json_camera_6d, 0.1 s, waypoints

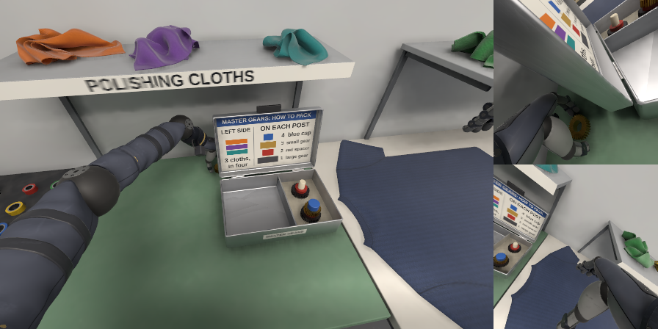R 435 -33 372, 0 73 68, 0 -68 73, 96, tips 15 -12 123, 21 106 124, 4 106 125, -13 107 122, -28 104 102. L -97 7 801, 0 73 68, -88 33 -35, 59, tips 15 -10 125, 24 -84 126, 7 -84 125, -10 -40 66, -21 -39 59. Head 0 43. Camera 568, 0 -73 -68
{"right": {"position": [0.435, -0.033, 0.372], "rotation": [-1.000, -0.001, 0.000, 0.001, -0.681, 0.732], "gripper": 0.096, "thumb": [0.015, -0.012, 0.123], "index": [0.021, 0.106, 0.124], "middle": [0.004, 0.106, 0.125], "ring": [-0.013, 0.107, 0.122], "little": [-0.028, 0.104, 0.102]}, "left": {"position": [-0.097, 0.007, 0.801], "rotation": [0.481, 0.599, -0.640, -0.877, 0.328, -0.352], "gripper": 0.059, "thumb": [0.015, -0.010, 0.125], "index": [0.024, -0.084, 0.126], "middle": [0.007, -0.084, 0.125], "ring": [-0.010, -0.040, 0.066], "little": [-0.021, -0.039, 0.059]}, "head": [0.000, 0.750]}

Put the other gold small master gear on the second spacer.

{"right": {"position": [0.434, -0.033, 0.372], "rotation": [-1.000, -0.001, 0.000, 0.001, -0.681, 0.732], "gripper": 0.096, "thumb": [0.015, -0.012, 0.123], "index": [0.021, 0.106, 0.124], "middle": [0.004, 0.106, 0.125], "ring": [-0.013, 0.107, 0.122], "little": [-0.028, 0.104, 0.102]}, "left": {"position": [-0.097, 0.007, 0.801], "rotation": [0.482, 0.599, -0.639, -0.876, 0.329, -0.352], "gripper": 0.053, "thumb": [0.015, -0.015, 0.125], "index": [0.024, -0.080, 0.126], "middle": [0.007, -0.079, 0.125], "ring": [-0.010, -0.040, 0.066], "little": [-0.021, -0.039, 0.059]}, "head": [-0.004, 0.748]}
